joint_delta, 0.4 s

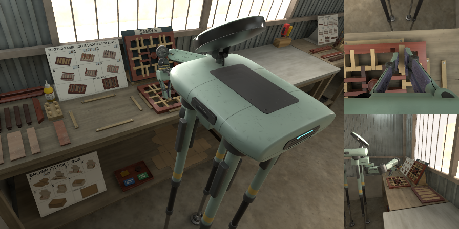R joints 68 102 -76 121 -50 108 -117, 515 -31 84, -43 3 -90, 6 100 1, 13. Torso joints 578. Base. Camera -417 611 861, 62 -47 -63, -52 -84 11

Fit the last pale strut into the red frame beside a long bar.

R538547450508483466397487 B500500500
